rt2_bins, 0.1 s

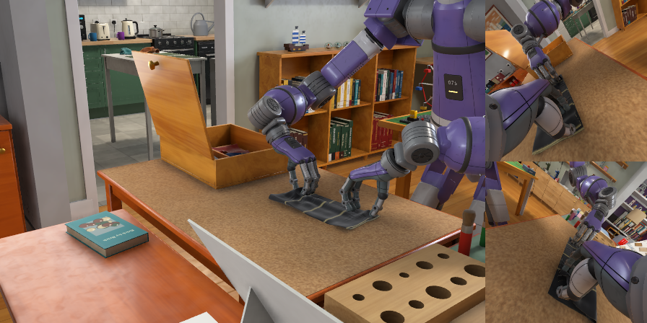R 458 -126 799, -2 12 -99, -15 98 12, 32, tips 15 23 125, 21 70 125, 4 70 125, -13 71 122. L 430 57 798, 2 -10 -99, -15 98 -10, 30, tips 15 -25 124, 21 -70 125, 4 -70 125, -12 -70 121. Base. Camera 1250 755 1239, -54 -79 -30, -82 57 -1

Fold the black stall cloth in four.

0 128 128 131 134 129 128 168 128 128 128 128 128 128 128 128 128 128 128 128 128 128 128 128 128 128 165 128 128 128 128 128 128 128 128 128 128 128 128 128 128 128
